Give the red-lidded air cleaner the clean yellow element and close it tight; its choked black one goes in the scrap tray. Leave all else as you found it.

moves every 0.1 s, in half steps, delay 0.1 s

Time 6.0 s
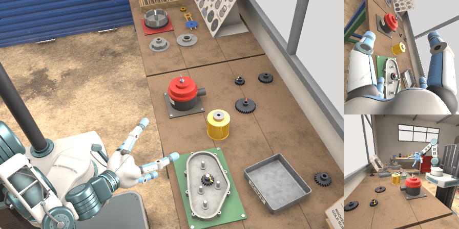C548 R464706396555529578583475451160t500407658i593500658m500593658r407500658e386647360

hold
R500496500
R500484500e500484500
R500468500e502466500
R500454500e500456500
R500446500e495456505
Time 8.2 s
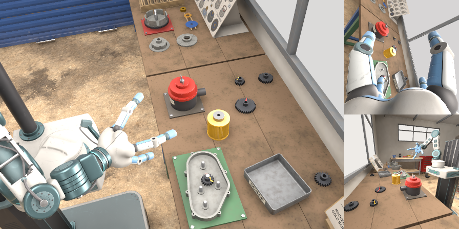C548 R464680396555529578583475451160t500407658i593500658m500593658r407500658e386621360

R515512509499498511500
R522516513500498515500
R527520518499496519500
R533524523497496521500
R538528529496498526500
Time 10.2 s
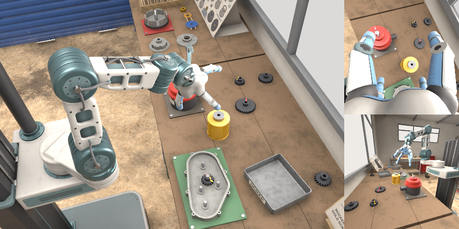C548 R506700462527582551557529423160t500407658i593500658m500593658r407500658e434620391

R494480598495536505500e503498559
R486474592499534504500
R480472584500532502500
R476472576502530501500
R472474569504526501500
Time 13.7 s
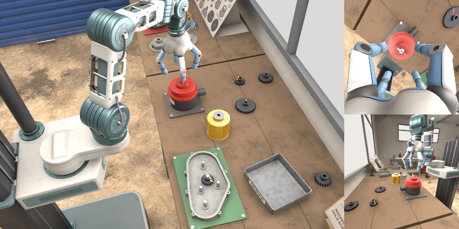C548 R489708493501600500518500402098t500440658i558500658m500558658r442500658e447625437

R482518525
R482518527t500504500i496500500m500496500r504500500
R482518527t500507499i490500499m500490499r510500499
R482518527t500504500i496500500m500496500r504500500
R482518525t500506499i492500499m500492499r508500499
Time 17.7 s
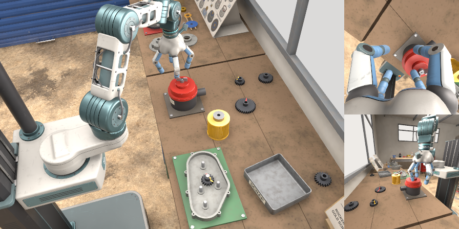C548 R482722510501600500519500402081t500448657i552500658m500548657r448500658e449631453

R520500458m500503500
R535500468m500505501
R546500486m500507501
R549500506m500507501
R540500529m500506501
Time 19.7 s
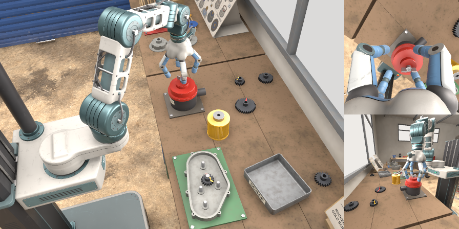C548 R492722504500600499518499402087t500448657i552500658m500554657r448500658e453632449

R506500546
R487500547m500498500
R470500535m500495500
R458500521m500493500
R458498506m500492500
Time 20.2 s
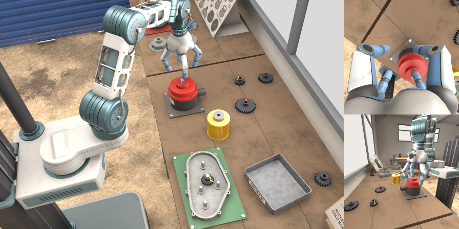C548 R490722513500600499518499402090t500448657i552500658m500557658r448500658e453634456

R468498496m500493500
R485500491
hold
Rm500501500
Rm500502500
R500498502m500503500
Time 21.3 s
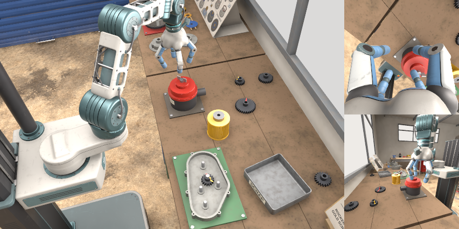C548 R486718513500600499527499404077t500451657i548500657m500547657r452500657e450632454

R511490454500456502500t500503500i496500500m500497500r504500500
R512492449500452500500t500504500i493500499m500493499r507500499
R509494448500450500500t500511498i484500496m500484496r516500496
R510494450500452500500t500502500i496500500m500497500r504500500
R511494454500456500500t500508498i487500497m500488497r513500497
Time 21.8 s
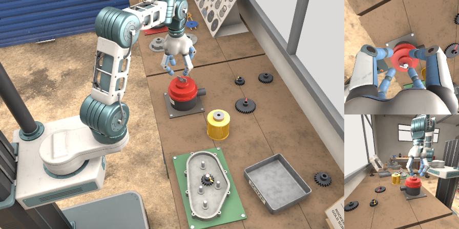C548 R489716500500600500565500424052t500462656i533500655m500533655r467500655e450629443

R510494465498466500500t500498502i507500503m500507503r493500503
R504496476498478500500i507500502r493500502
R501500489500488500500
R501500496
hold
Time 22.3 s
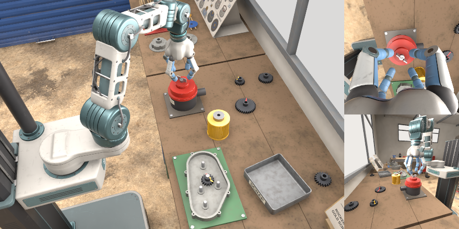C548 R490715495500600500578500438061t500460658i540500657m500539657r460500657e450627439

hold
R500516500498494500500
R500532498498486500500t500501500m500499500
R500536498500488500500t500504499i495500499m500495499r505500499
R500526500t500502500i498500500m500498500r502500500
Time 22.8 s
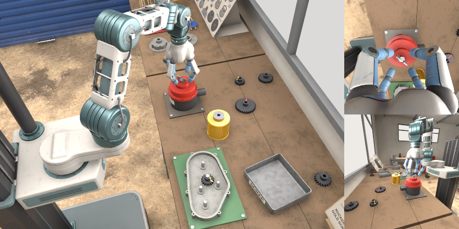C548 R490720495500600499582499443059t500461657i539500657m500539657r461500657e451628440

R500514500t500503499i496500499m500496499r504500499
Rt500499501i500500501m500501501r500500501
Rt500499500
Rt500505501i496500501m500495501r504500501
Rt500502500i498500500m500498500r502500500
Rt500505499i493500498m500492498r507500498
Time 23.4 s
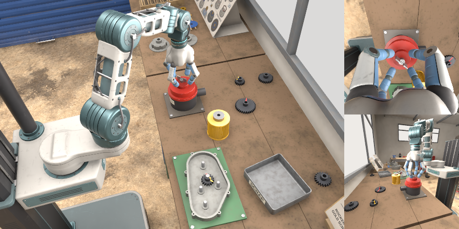C548 R490722495500600500582500443052t500465658i536500658m500535658r464500658e452629441

Rt500506500i495500500m500494500r506500500
Rt500505500m500495500r504500500
Rt500504501i497500501m500496501r503500501
Rt500501500i499500500m500498500r501500500
Rt500504498i495500498m500494497r505500498
Rt500507496i491500496m500489495r509500496
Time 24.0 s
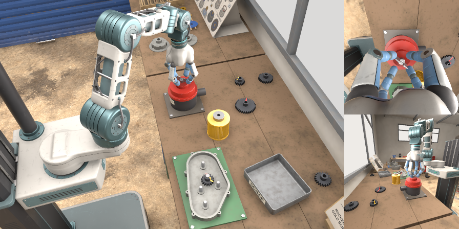C548 R490722495500600500582499443041t500470658i530500657m500530658r471500657e452629441

Rt500509496i490500495m500487494r511500495
Rt500508497i493500497m500488495r507500497
Ri496500499r504500499
Rm500488495
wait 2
R500500500500456500500
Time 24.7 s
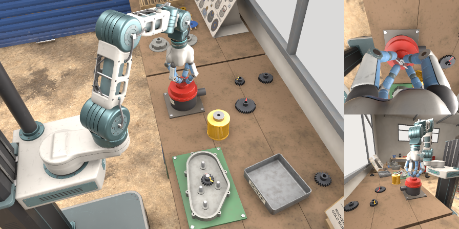C548 R490722495500600500582499443039t500471657i519500653m500529657r482500653e452629441

R500500500500412502500e506508492
R500498500500392502500
R500500500500392500500
R500500500500392500500
R500498500500392500500
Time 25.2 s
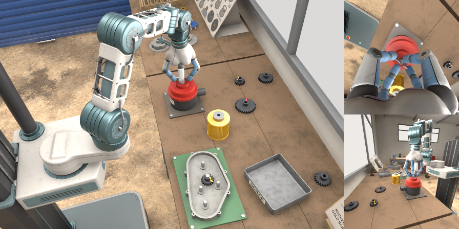C548 R490722495500600500598500519039t500471657i519500653m500529657r482500653e453630439

R500500500500392500500
R500500500500392500500
R500498500498392500500
R500500500498392500500
R500500500500392500500
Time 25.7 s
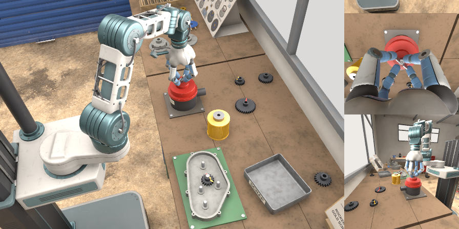C548 R490722495500600499538501592039t500471657i519500653m500529657r482500653e453631439

R500498500500392500500
R500498500500392500500
R500500500500392500500e504510493
R500500498500392500500
R500500498500400500500
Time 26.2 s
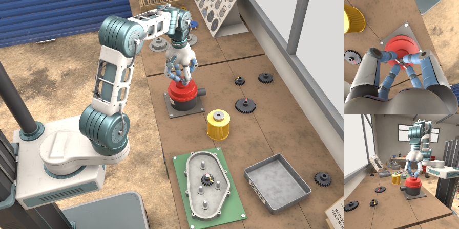C548 R490722495500600500444500583039t500471657i519500653m500529657r482500653e454633437

R500496500500436500500
R500494500
hold
R500498500
hold
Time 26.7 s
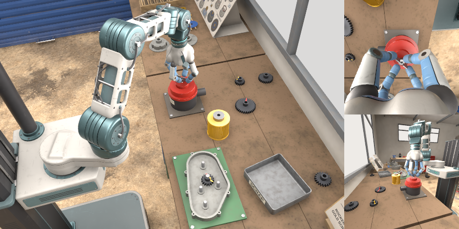C548 R490721495500600500417500556039t500471657i519500653m500529657r482500653e454633437

hold
R500476498
R498458492500504500500
R495470466500524500500
R494500436498546500500
R492530413500560500500
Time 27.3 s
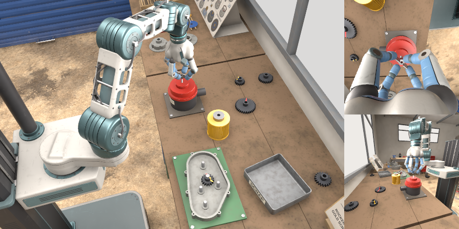C548 R490716490500600500424500565039t500471657i519500653m500529657r482500653e451629431

R491550407500564500500
R488560406500566500500
R490560405500566500500
R490558404500566502500
R489560410500562502500
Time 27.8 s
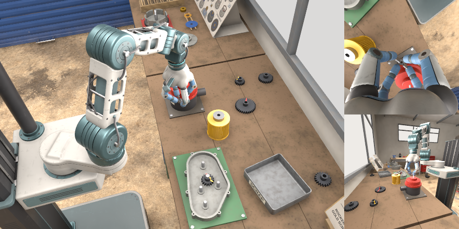C548 R488728468501600500468501595039t500471657i519500653m500529657r482500653e449627419

R492566430500550500500
R494572452500534500500
R498568476498516500500
R500560492
R500546500500500500500
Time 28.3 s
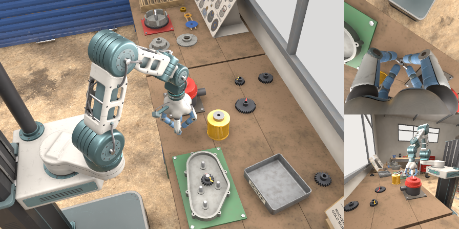C548 R486747452500600499507501600039t500471657i519500653m500529657r482500653e453629417

R500532500t500506498m500490497
R500516500t500502499m500497499
R500504500t500499500i501500500m500501500r499500500
Rt500497500i503500500m500503500r497500500
Rt500495500i506500501m500505500r494500501
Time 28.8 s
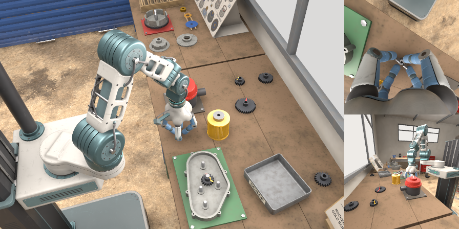C548 R486753452500600500507500600042t500470657i519500653m500531657r481500653e455631419

Rt500487500i518500503m500514500r482500503
Rt500490500i519500503m500510500r481500503
Ri515500503r484500503
Ri509500502r491500502
Rr495500501
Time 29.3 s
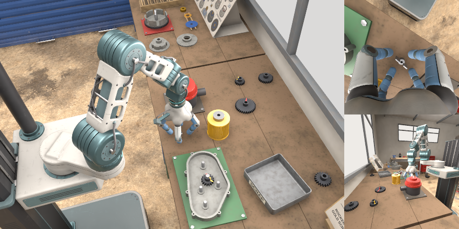C548 R486753452500600500507500600065t500458657i539500657m500542657r461500657e455631419

hold
hold
R500480500i501500500
R500456502500502500500
R501434510500512500500
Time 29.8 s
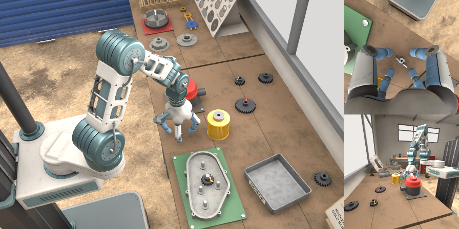C548 R486750452500600500507500600065t500458657i542500658m500542657r458500657e455630419

R502424522500526500500t500499500i501500500m500501500r499500500
R504432538500542500500i501500500
R504446547498556500500i502500500m500502500r498500500e491496506
R505456552498562500500i501500500m500501500r499500500
R507462552500562500500t500499500i501500500m500501500r499500500
